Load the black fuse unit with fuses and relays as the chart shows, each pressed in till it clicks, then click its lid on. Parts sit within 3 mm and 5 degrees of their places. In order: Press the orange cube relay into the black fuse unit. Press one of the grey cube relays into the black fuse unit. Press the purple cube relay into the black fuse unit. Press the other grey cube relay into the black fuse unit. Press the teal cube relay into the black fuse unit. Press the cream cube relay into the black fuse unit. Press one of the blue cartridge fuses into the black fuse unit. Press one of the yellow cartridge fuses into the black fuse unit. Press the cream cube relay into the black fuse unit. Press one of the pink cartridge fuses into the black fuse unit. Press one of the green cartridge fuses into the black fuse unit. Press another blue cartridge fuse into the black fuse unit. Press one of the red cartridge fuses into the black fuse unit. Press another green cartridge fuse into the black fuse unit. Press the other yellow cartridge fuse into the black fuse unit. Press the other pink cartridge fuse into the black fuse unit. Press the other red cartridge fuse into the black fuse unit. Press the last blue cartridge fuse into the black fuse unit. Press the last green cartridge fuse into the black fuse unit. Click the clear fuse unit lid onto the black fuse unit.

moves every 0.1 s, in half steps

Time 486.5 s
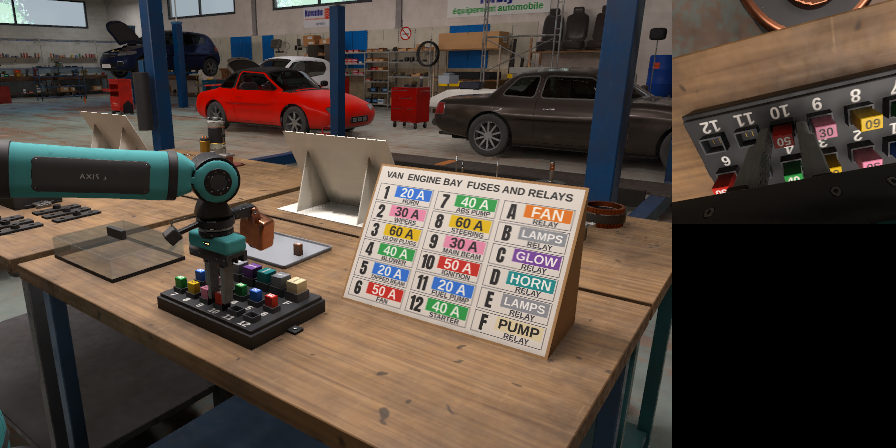C516 R446606489500600499421500562028

R497456505
R498448532503498499500
R498450565503494499500
R498464607500490500500
R498476641500486500500
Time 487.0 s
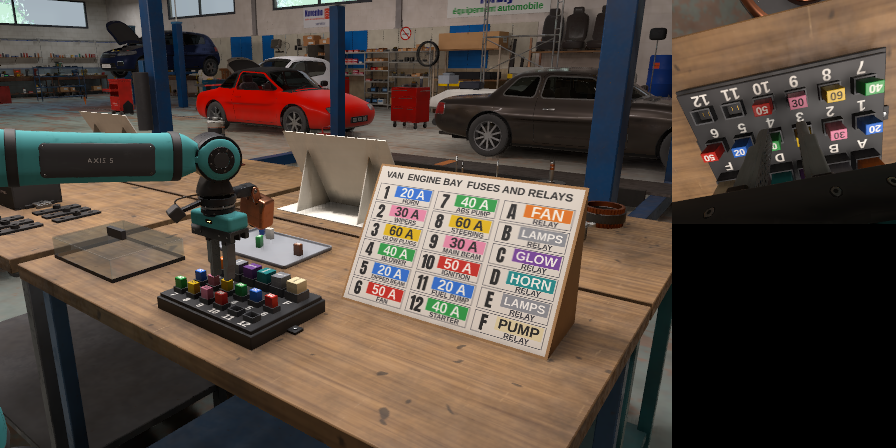C516 R446598500500600499419501559028

R499488663500484500500
R497494671502484501496
R496498673502484501500
R495500675502484501500
R497502675502484501500
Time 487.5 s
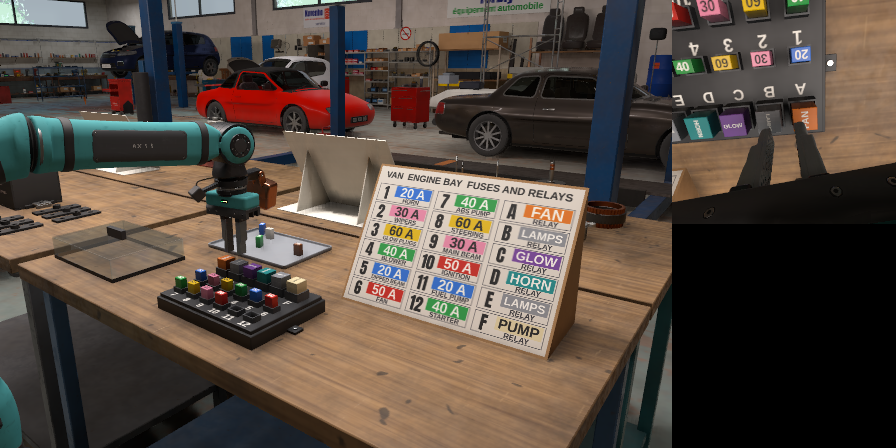C516 R446597533500600499413501550024

R497502675502484501500
R497502675502484501500
R497502675502484501500
R497502675502482501500
R497502675503482499500
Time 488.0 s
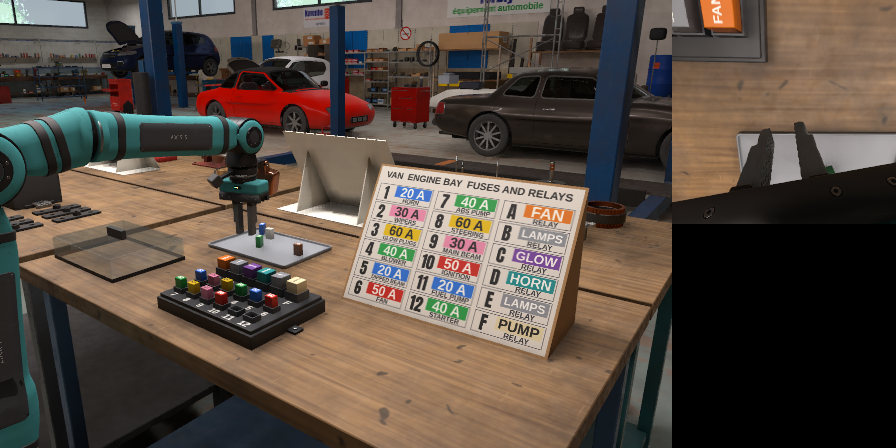C516 R445597567500600499408501540024

R498502674503484499500
R498502674502484501500
R498502674502484501500
R497502675502484501500
R498506674502484501500
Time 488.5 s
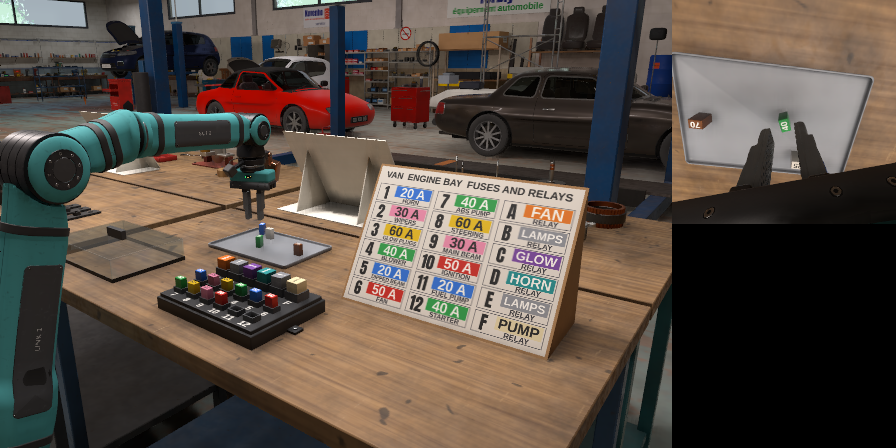C516 R445598602500600499404501529024

R498512669502484501500
R499524658502484501500
R500536637502486501500
R499544597
R499544555
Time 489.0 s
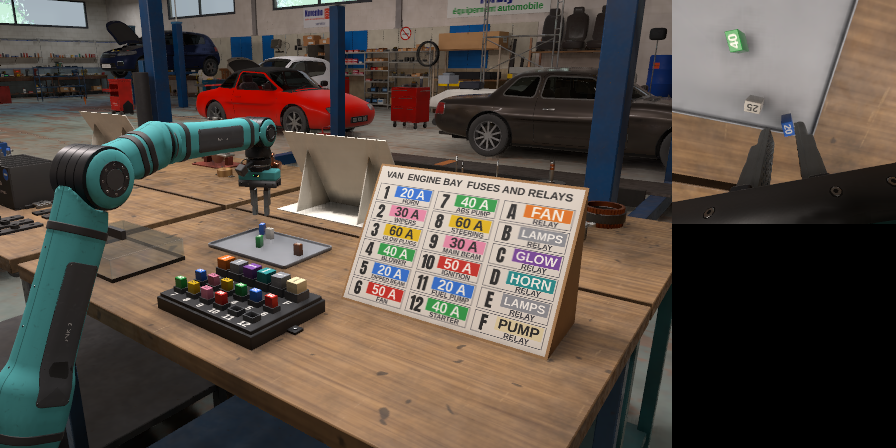C516 R445604629500600499402500521024

R498530523
hold
hold
hold
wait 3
R502496496
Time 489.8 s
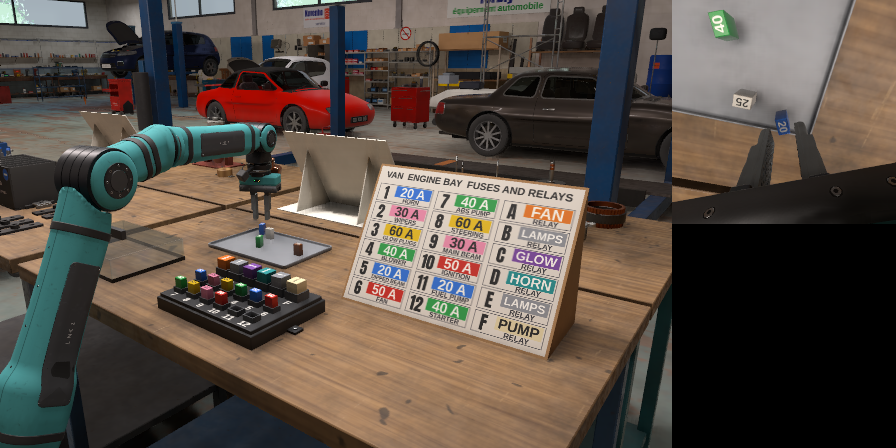C516 R445607632500600500402500520024

R503496495
hold
hold
hold
hold
R501514498
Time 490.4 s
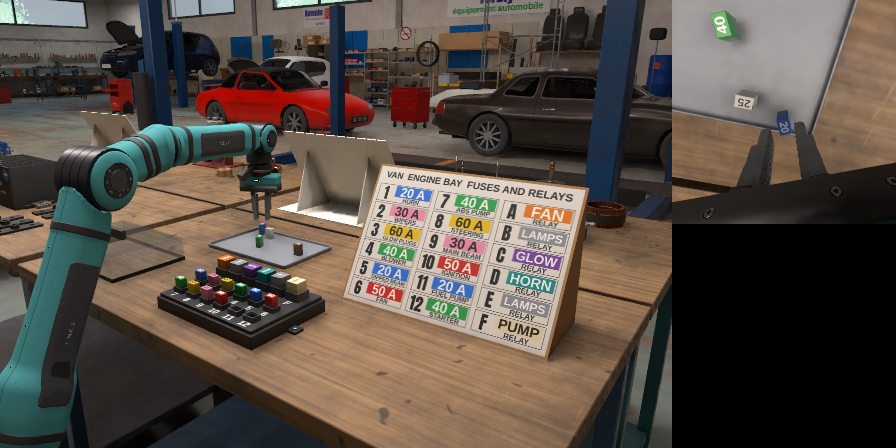C516 R445607631500600500402500520024

R501530498501500498500
R501540498
R500538496501502498500
R500524496
hold
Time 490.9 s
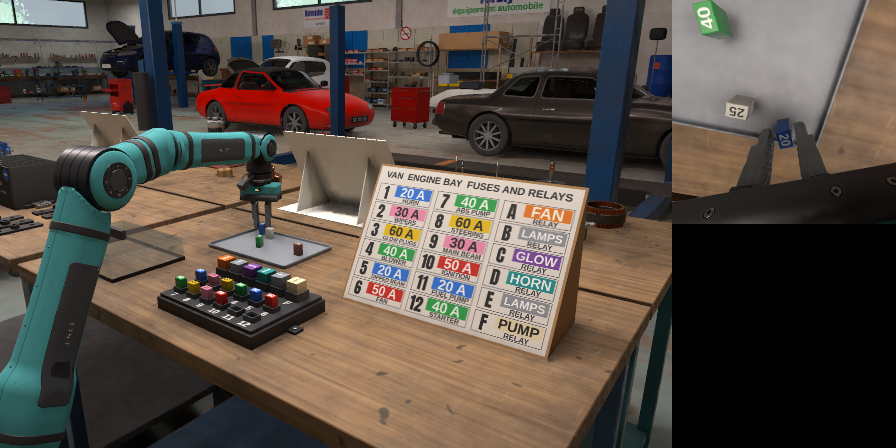C516 R445614631501600500402501521024

hold
R501498498500500500476
hold
hold
hold
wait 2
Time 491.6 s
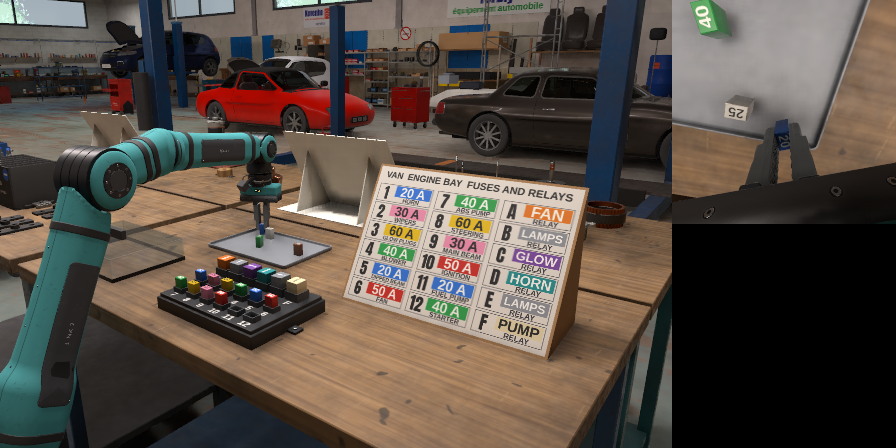C516 R445614631501600500402501521013

R500472496
R500444491500498500500
R502406468502494501500
R503388437500488500500
R506392399500480500500
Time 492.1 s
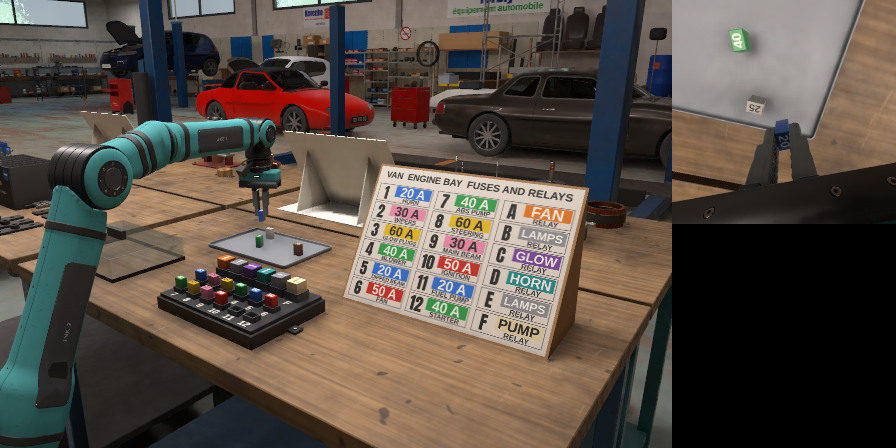C516 R446601626501600500401501517013

R507414368500472500500
R509444345500468500500
R509466334500466500500
R509484330500464500500
R510492328498464499500
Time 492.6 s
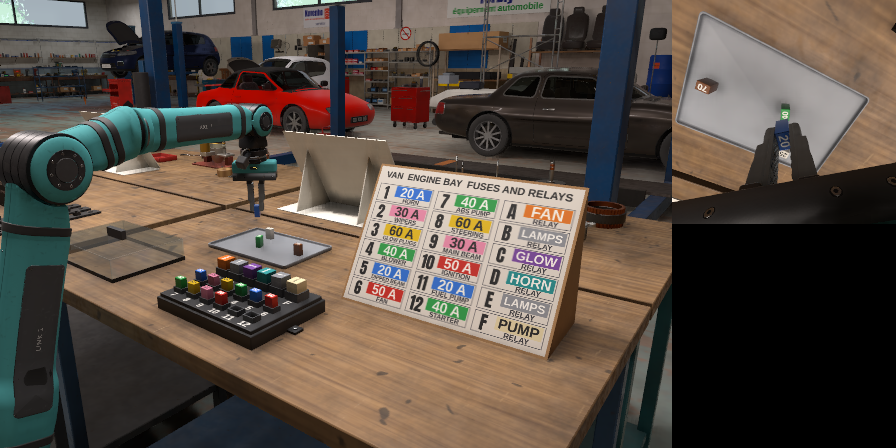C516 R447592596501600501400501495013

R511496326498464499500
R510498328498464499500
R510498328500464500500
R508498327497464501500
R508498327498464499500
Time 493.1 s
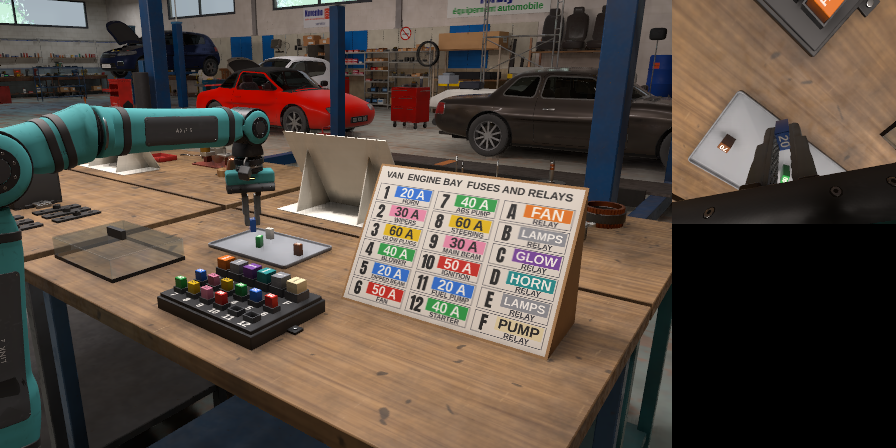C516 R450592562500600501405501470013

R510498328498464499500
R510498328498464499500
R510498328498464499500
R510498328498464499500
R508498327498464499500
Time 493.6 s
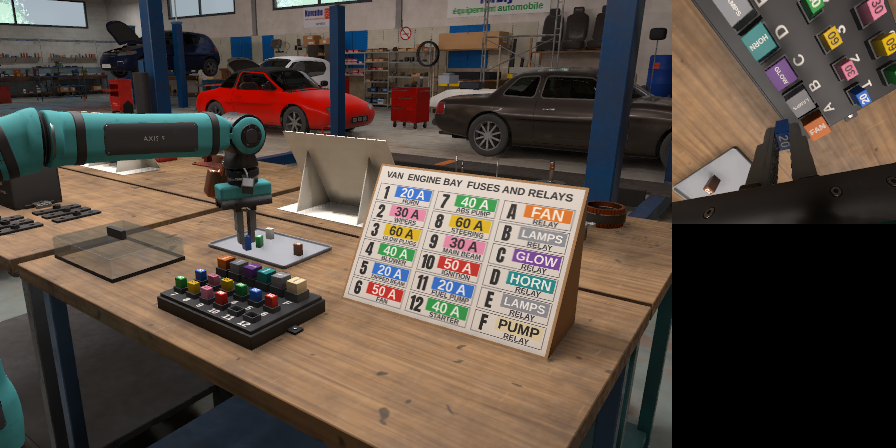C516 R452592529500600501415501447013

R510498328498464499500
R510500328498464499500
R510504328497464501500
R508510332496464498500
R507522349496468498500
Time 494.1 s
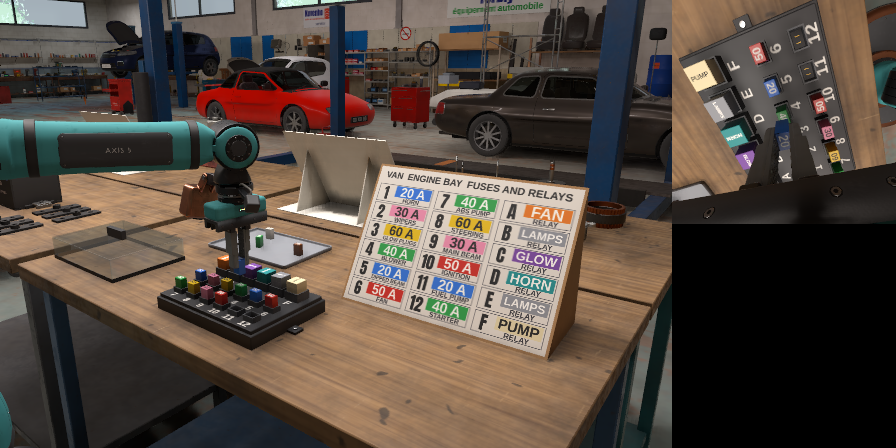C516 R454593496500600501431501428013

R506534375496474498500
R504540416
R504540453497490501500
R502528481
hold
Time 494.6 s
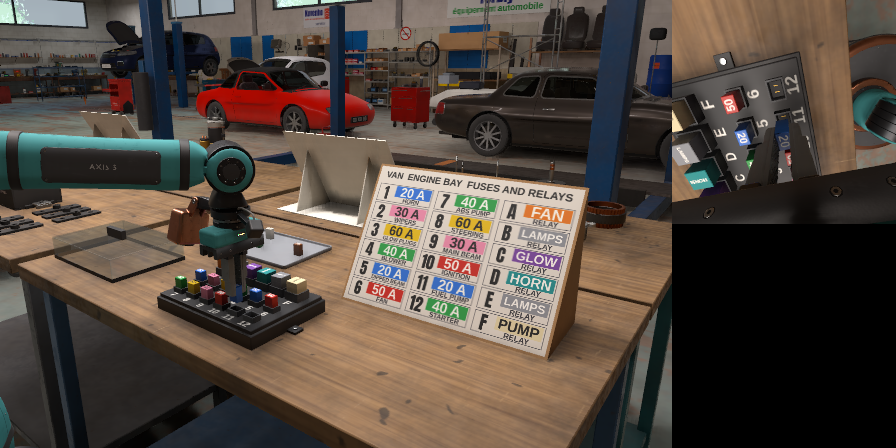C516 R455600482500600500438500421013

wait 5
R497498501
hold
hold
hold
hold
R496506498
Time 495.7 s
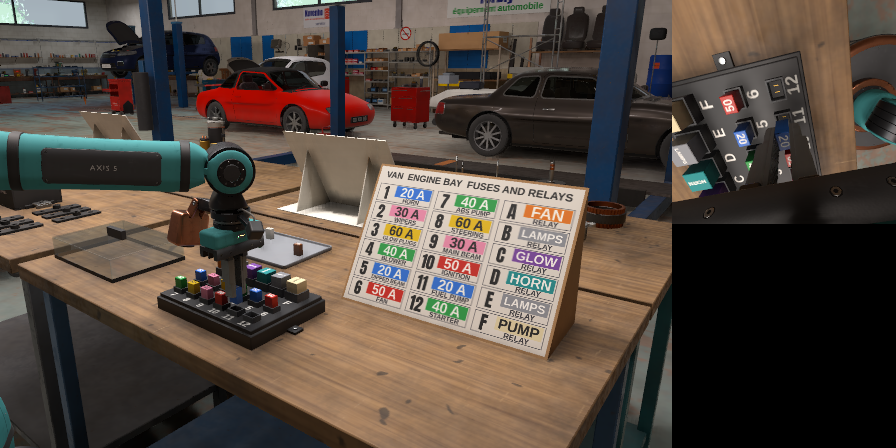C516 R454601482500600500438500421013

R496512498501502498500
R496520498
R496524498
R498526499
R498528499
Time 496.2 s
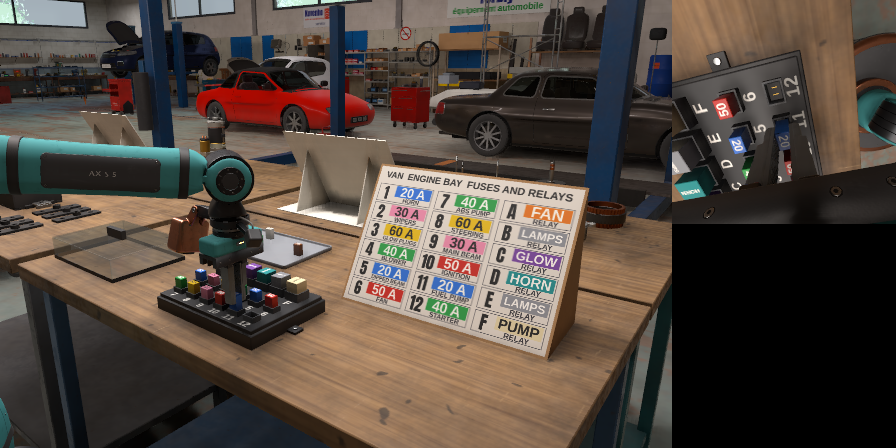C516 R454604482501600500438501422013

R498528499
R498528499
R498526499499500502500
R496516498
R496506498
R496498498
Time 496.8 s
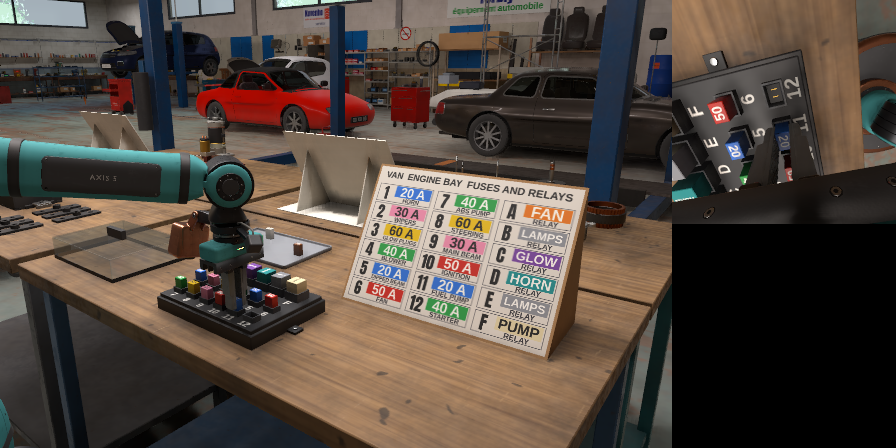C516 R454606482501600500438501422013

R496494498
hold
hold
hold
R496498498500500500510
R496500498500500500509
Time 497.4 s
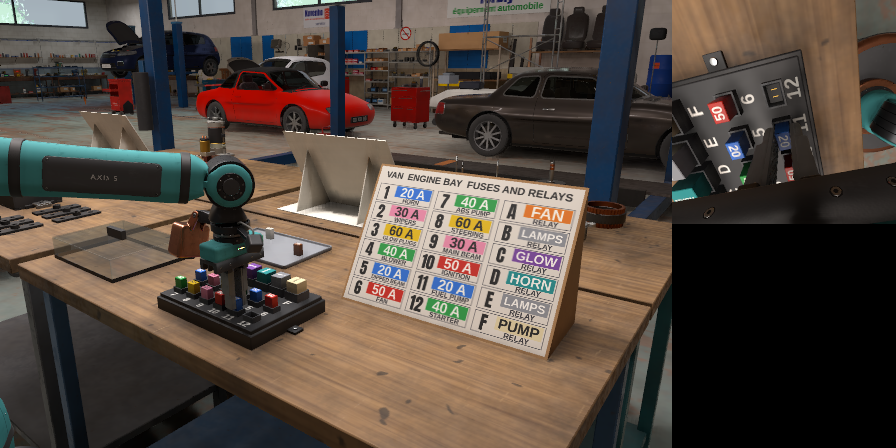C516 R454606482501600500438500422023

R498500499
R500498500
hold
R498490499
R498472499
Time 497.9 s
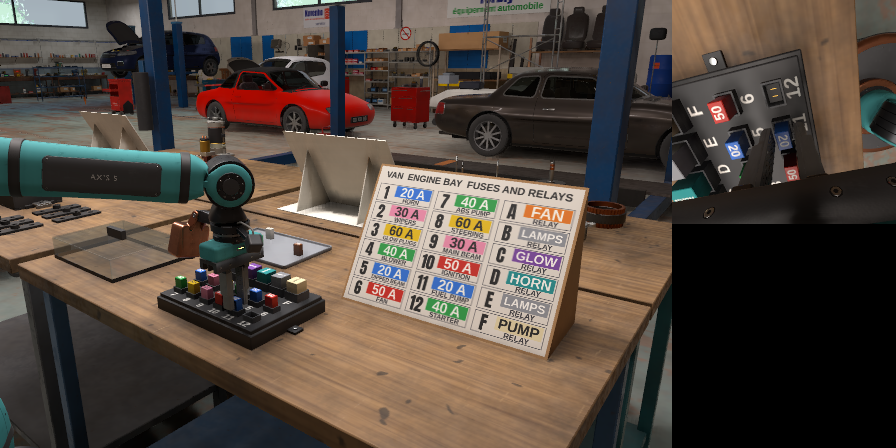C516 R454606482500600500438500422022

R497450507500498500508
R495440539500496500500
R494440579500492500500
R491454622500488500500
R490468652500486500500
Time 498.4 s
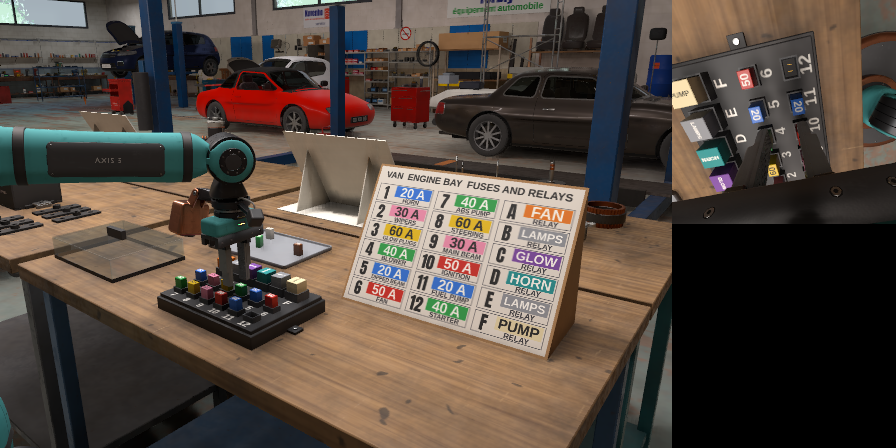C516 R454597492501600500440500420030

R489482669500484500500
R487490677502484501500
R486496681502482501500
R487498682502482501500
R487500682502482501500
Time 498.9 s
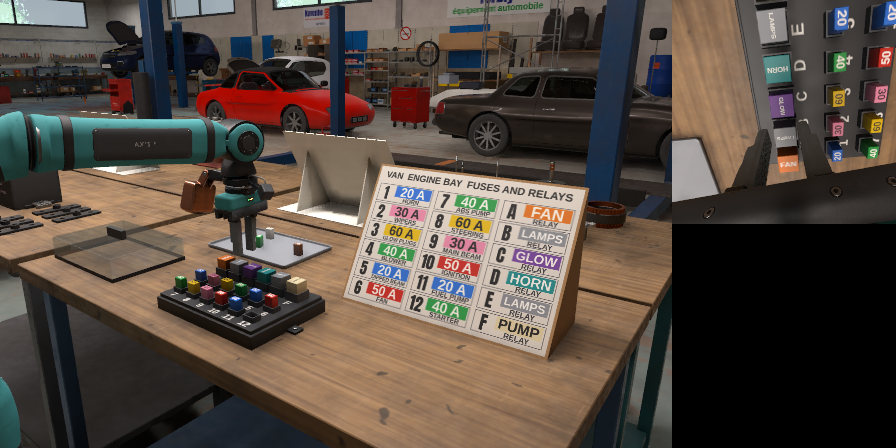C516 R452594526501600499450500414030

R487500682502484501500
R487498682502484501500
R487498684502482501500
R487500684502482501500
R487502682503482499500
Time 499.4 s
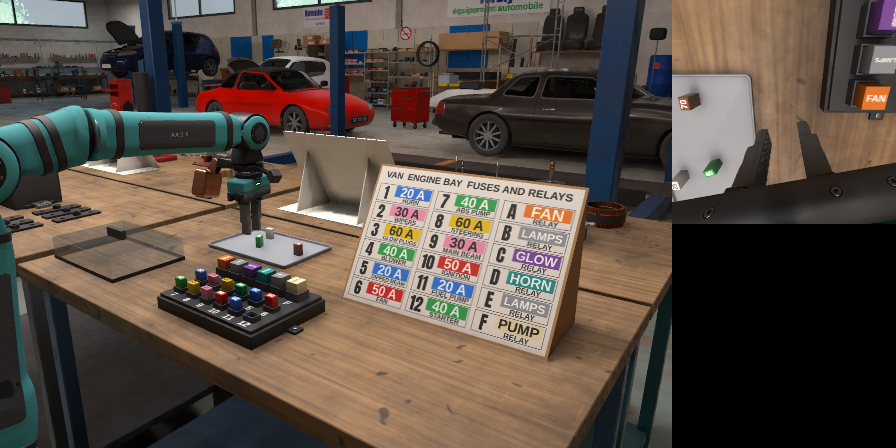C516 R450594558500600499459499409030

R487508679503484499500
R488518676502484501500
R489536660502484501500
R491554637502486501500
R493562594
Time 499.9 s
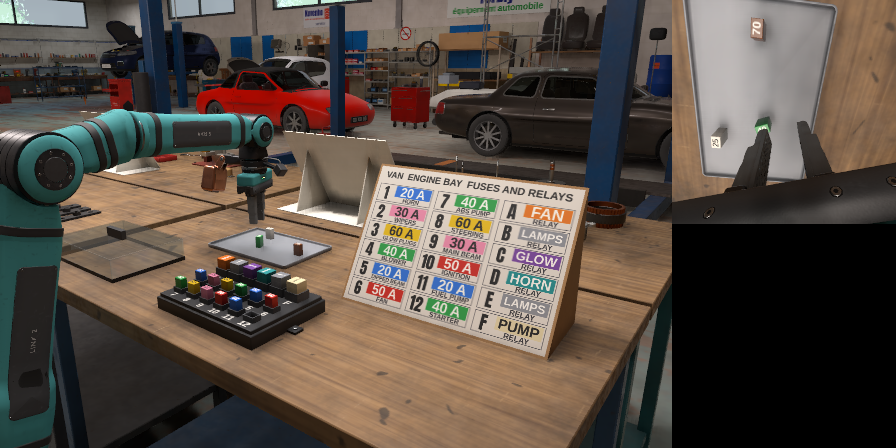C516 R448599595500600499470499405030

R497558554
R498540523
hold
hold
R501502498
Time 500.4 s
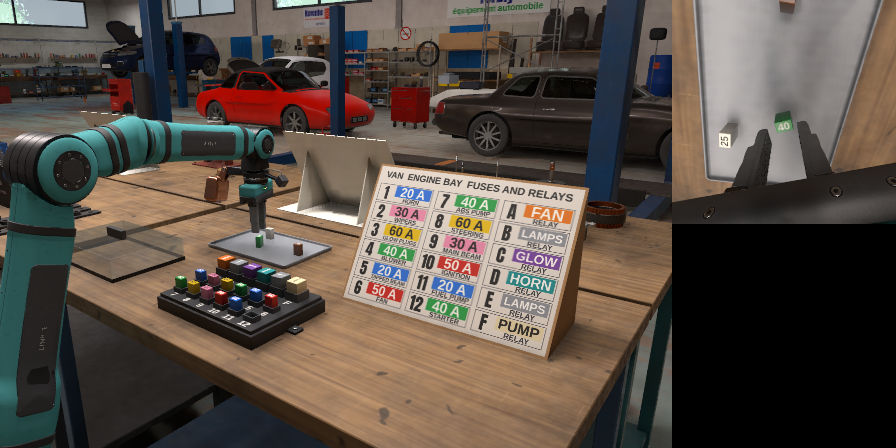C516 R447607602500600500472500404030

R501500498
hold
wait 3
R502496496
hold
hold
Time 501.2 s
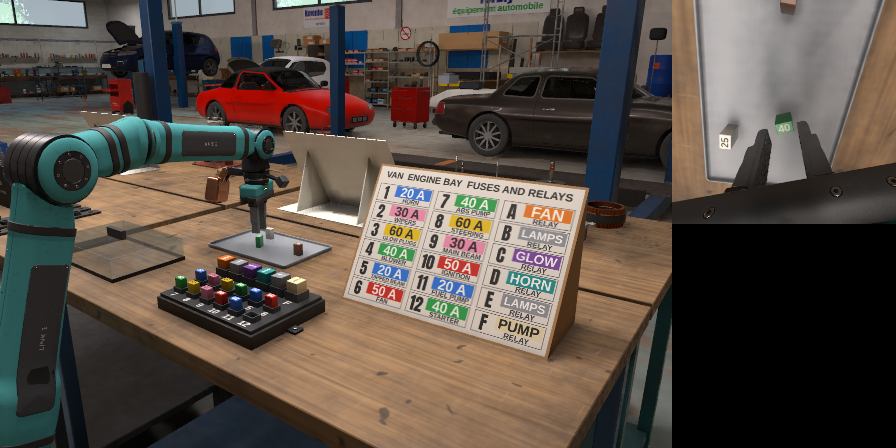C516 R447607602500600500472500404030

hold
R499498497
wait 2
R498514499500498500500
R498532499
R498542499500496500500
R498540499
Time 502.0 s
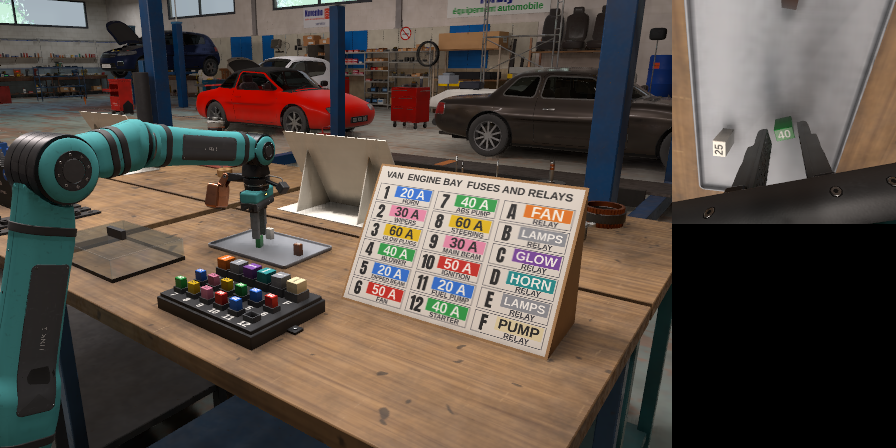C516 R447612602500600500473500404030

R499526497
hold
R499504497
R499498497502500501470
hold
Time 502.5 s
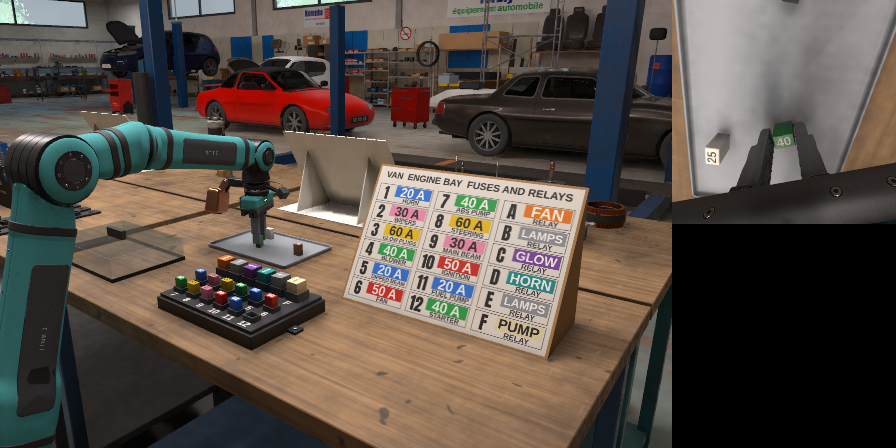C516 R447614602500600500474500404019

hold
hold
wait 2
R499470497
R500440491500502500500
R503404466500514500500
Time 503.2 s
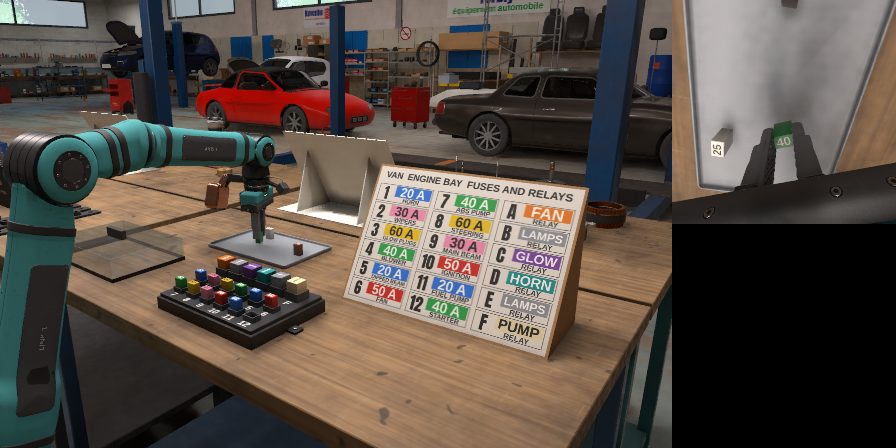C516 R447610601500600500473500404019

R507386433500528500500
R513394393500546500500
R515416364500560500500
R519446341500570500500
R520470330498576499500
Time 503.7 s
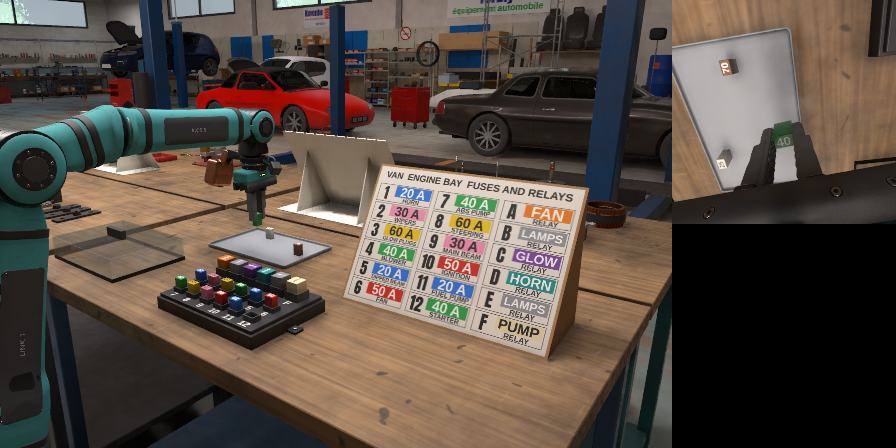C516 R450593579500600501441501419019

R520486326498578499500
R519494323498578499500
R519498323500578500500
R519498323500578500500
R519498323500578500500
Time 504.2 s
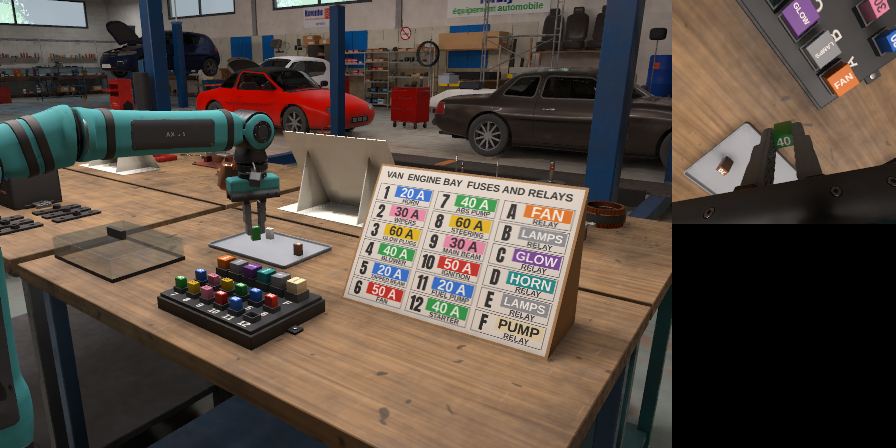C516 R454592545500600501408500460019

R519498323498578499500
R519498323498578499500
R521498324498578499500
R521500324498578499500
R521502324498578499500
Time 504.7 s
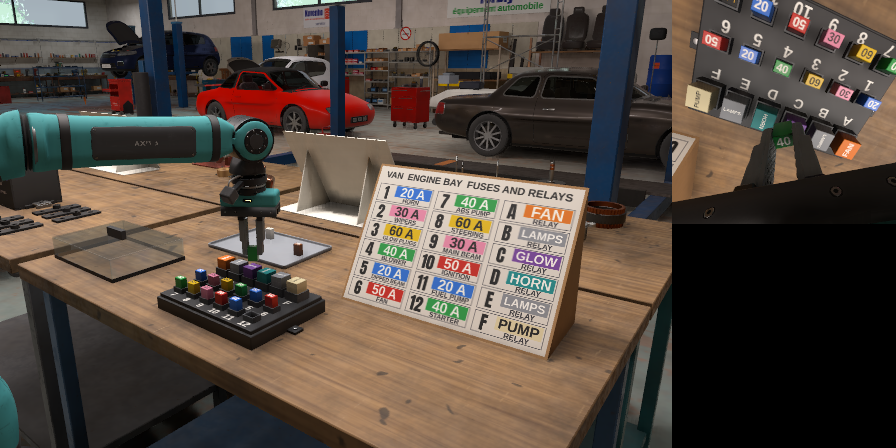C516 R458592511500600501401500513019

R519504323498578499500
R519512328498578499500
R516524344498570499500
R515536370497558501500
R509542411497538501500
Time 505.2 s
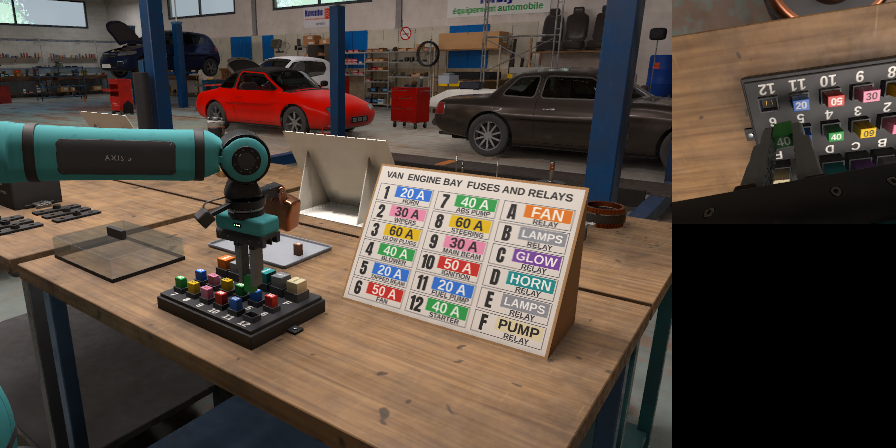C516 R462596480500600502418499557019

R506540450
R502530477498508499500
hold
hold
hold
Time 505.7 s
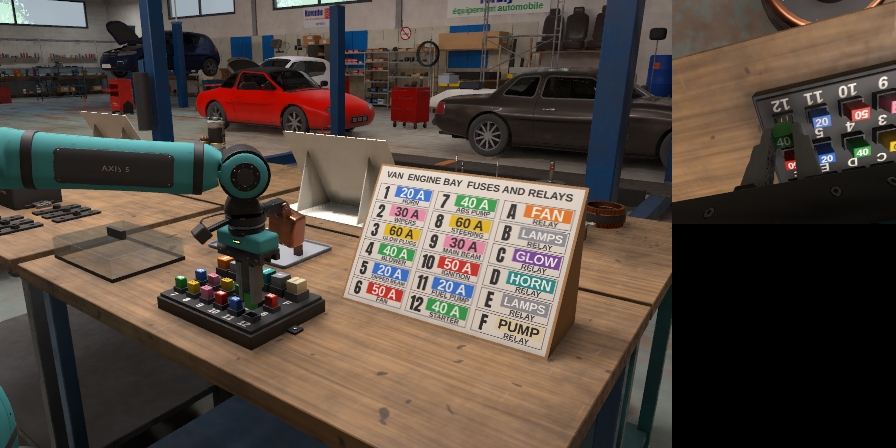C516 R463601476500600501421500562019

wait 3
R497498501
hold
hold
R497506501
R497512501498502499500
R497520501
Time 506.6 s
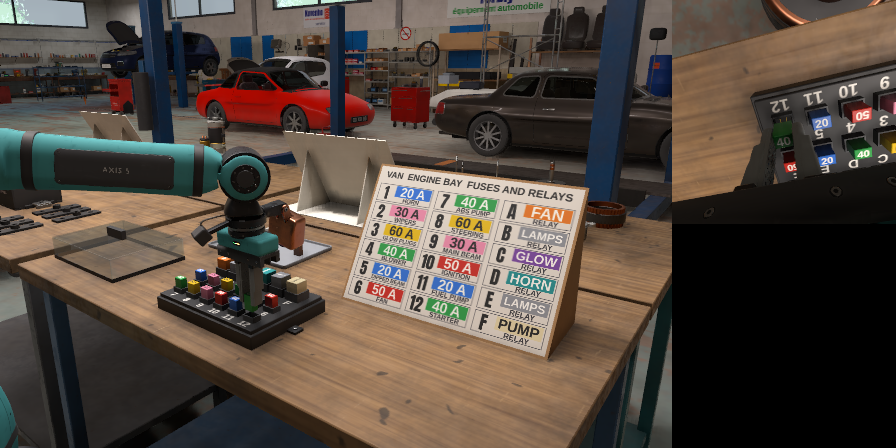C516 R462602476500600500422500562019

R497524501
R497526501500500500500
R498528499
R497530501
R497528501
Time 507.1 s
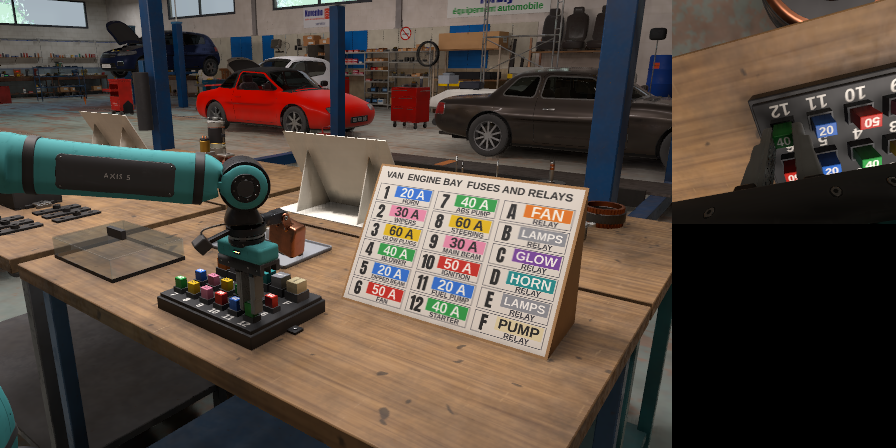C516 R462606476501600500422501562019

R497526501
R497516501
R497506501
R497496501
R497494501
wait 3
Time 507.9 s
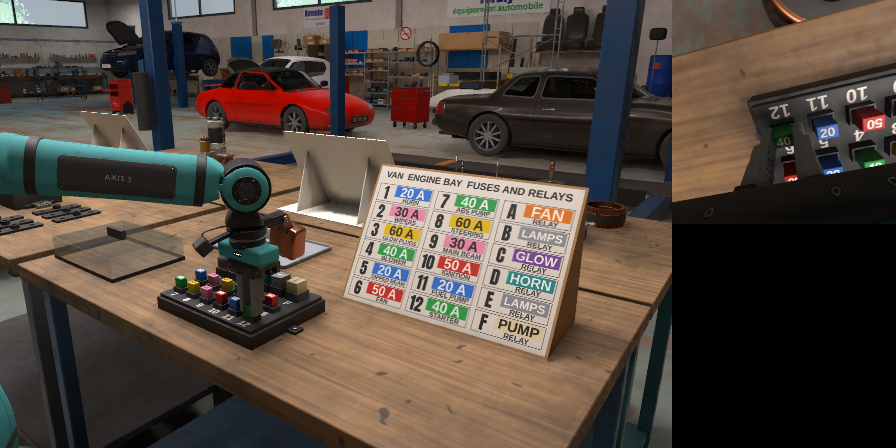C516 R462607476500600499422501562019

R497498501500500500510
R497500501500500500509
hold
R498498499
R498494499
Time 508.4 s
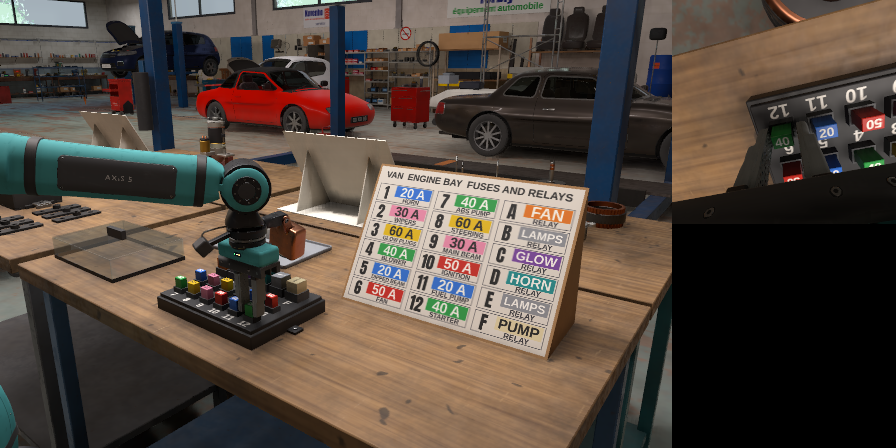C516 R462607476500600499422501562028

R498490499
R497472501
R494456504500502500503
R473446525500510500500
R448446550500522500500
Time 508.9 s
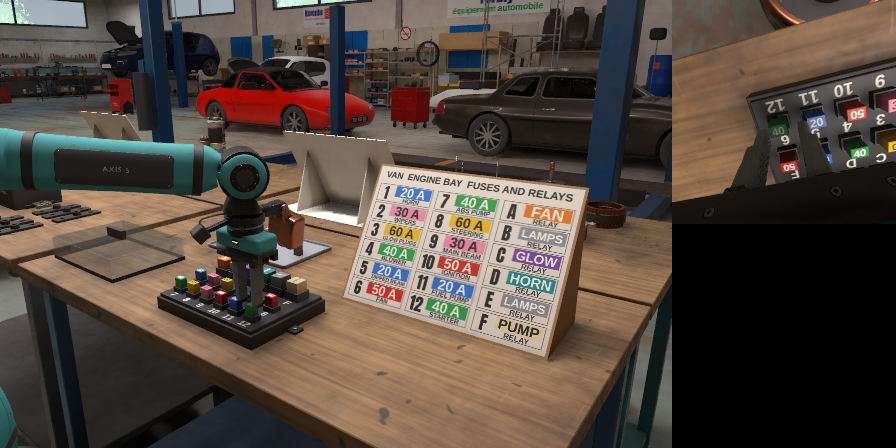C516 R461601478500600499423501564031

R415454582502534501500
R394466603502544501500
R381476617502550501500
R376484623502554501500
R373486624502554501500
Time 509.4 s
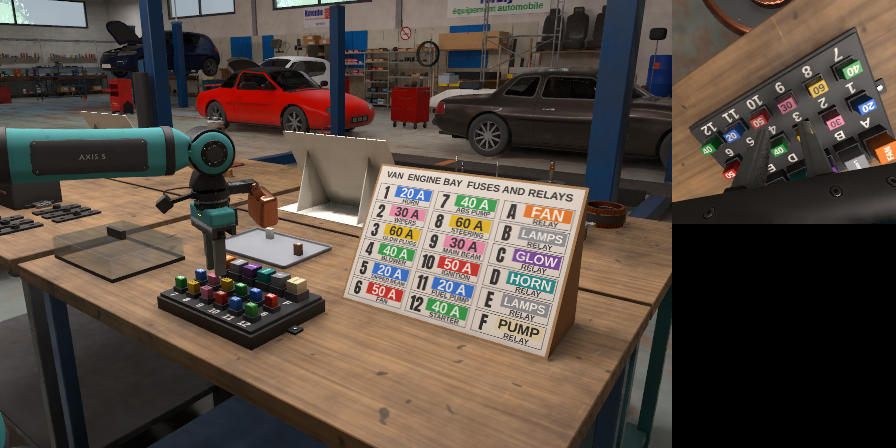C516 R440595499500600499446501584031

R372488626502554501500
R372488626502554501500
R372490626502554501500
R372490626502554501500
R372490626502554501500
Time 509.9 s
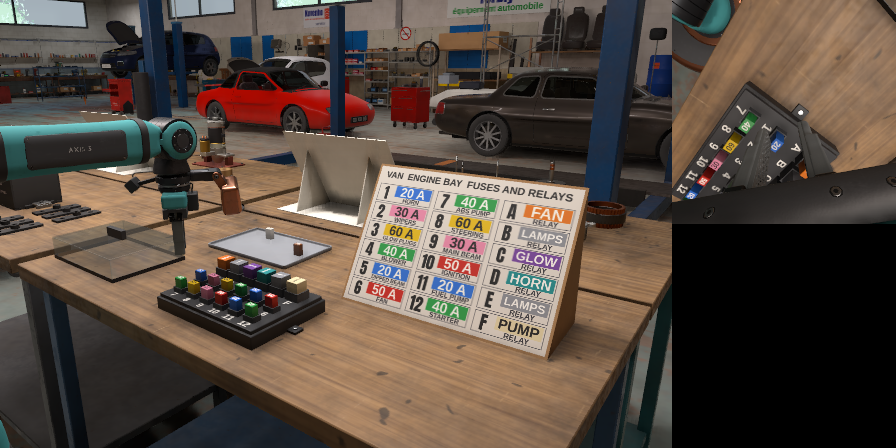C516 R416593524501600499480501598031

R372490626504554502500
R372490626504556502500
R372490626504556502500
R372490628501554503500
R372492628501554503500
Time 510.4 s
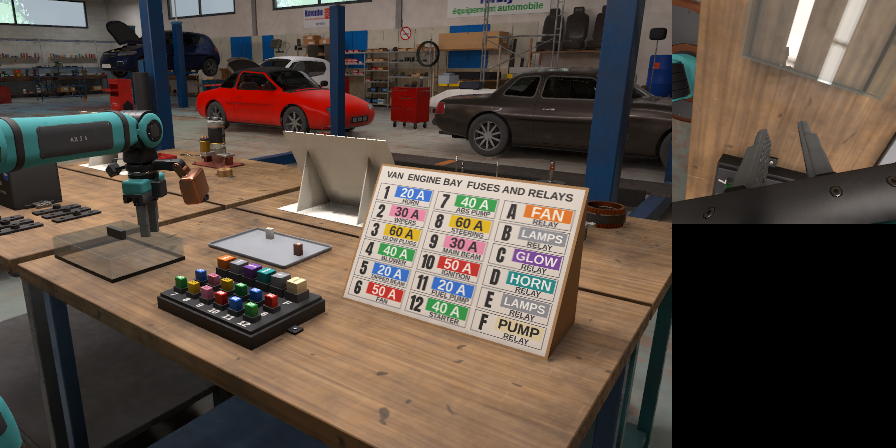C516 R392591549501600500517500598031

R372492628501554503500
R372492626501554503500
R373496624501554503500
R380504618501550503500
R393514606502546501500
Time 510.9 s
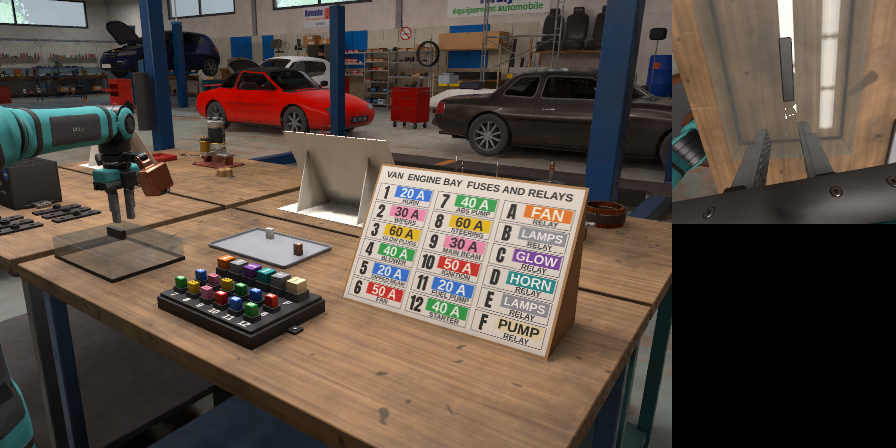C516 R368591573501600499551500586031

R421524580502534501500
R450528550502522501500
R476524524
hold
hold
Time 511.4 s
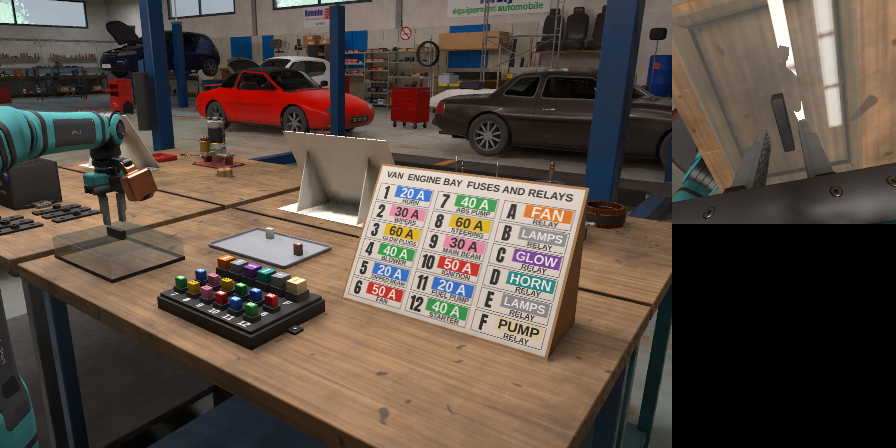C516 R359595582501600500561500579031

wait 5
R502498496
hold
hold
R501516494501500503500
R502534492501502503500
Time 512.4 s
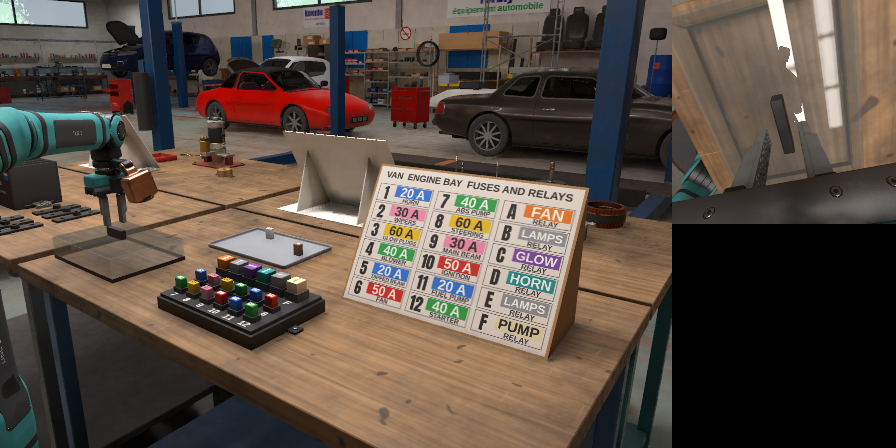C516 R359597582500600500561500579031

R502544492
R502542496
R501528498
R501514498
hold
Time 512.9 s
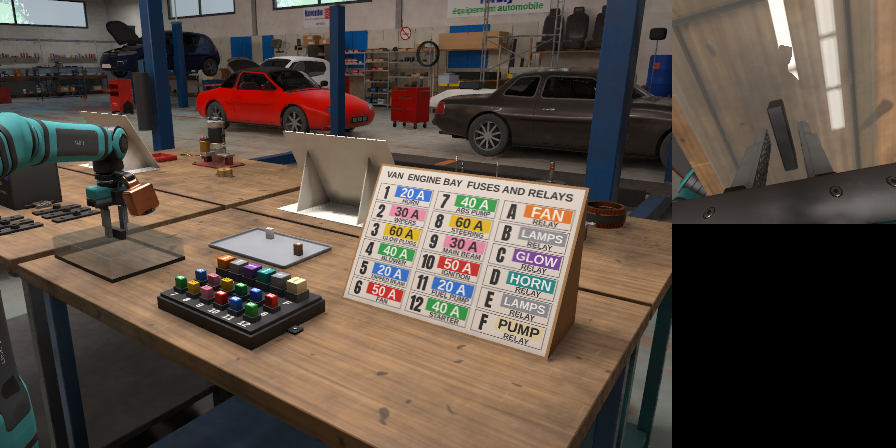C516 R360603581500600500562500578031

R500500496500500500469
hold
hold
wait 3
R501472498
R503444495
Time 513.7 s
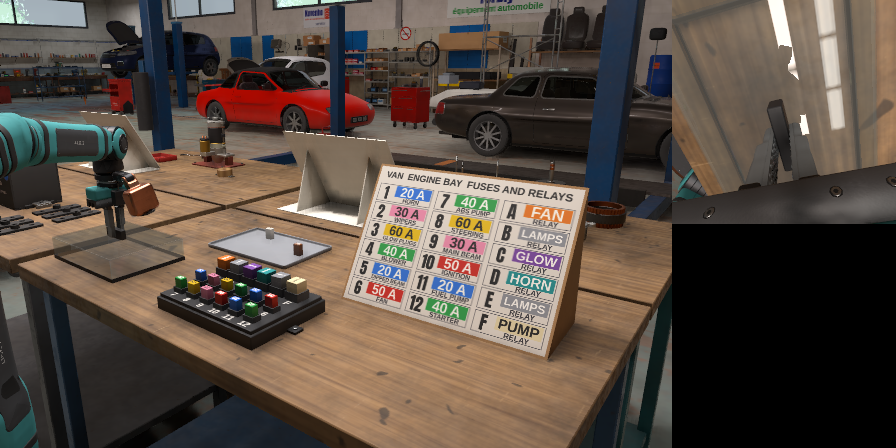C516 R360603581500600500562500578014

R511410490
R523388480
R543386465
R561396451
R578416437
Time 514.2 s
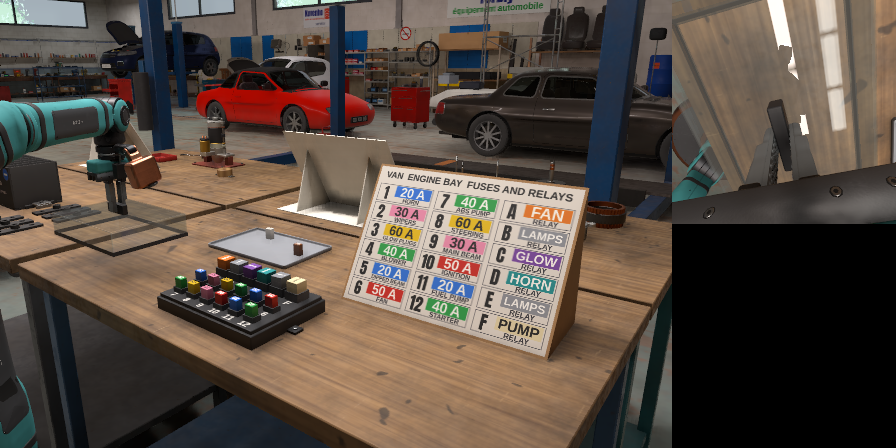C516 R365584577499600500562501578014

R590436430
R600458423501500498500
R604474419
R607486418
R608494416
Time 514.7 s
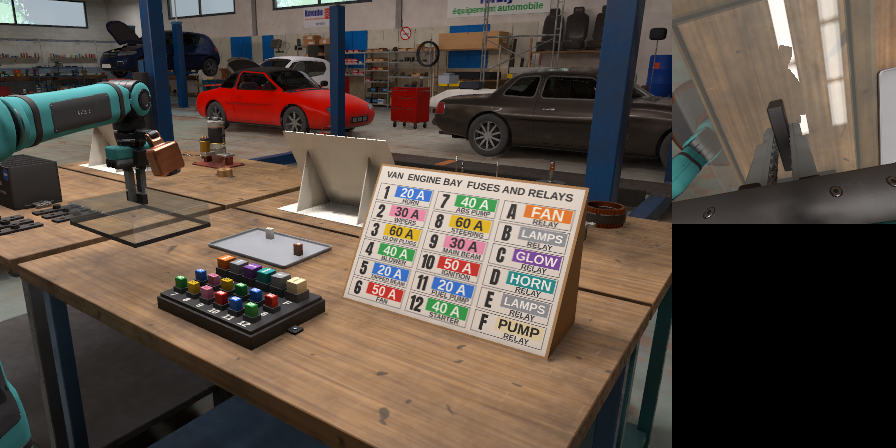C516 R384576563499600501562500579014

R608496416
R608498416
R608498416
R607498418
R607498418
